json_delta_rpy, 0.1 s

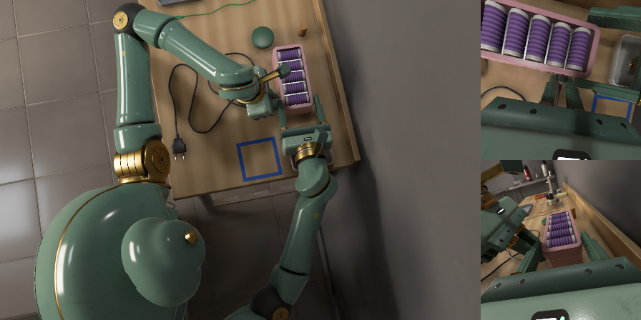R 541 367 911, -9 97 -23, 99 10 2, 75. L 485 385 875, 42 4 -91, 10 -100 0, 19. Camera 386 -6 2154, 1 19 -98, 100 -6 0

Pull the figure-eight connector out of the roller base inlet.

{"right": {"position": {"x": 1.1, "y": -0.1, "z": 0.0}, "grip": 0.59}, "left": {"position": {"x": -4.0, "y": -0.8, "z": 0.0}, "grip": 0.00}}
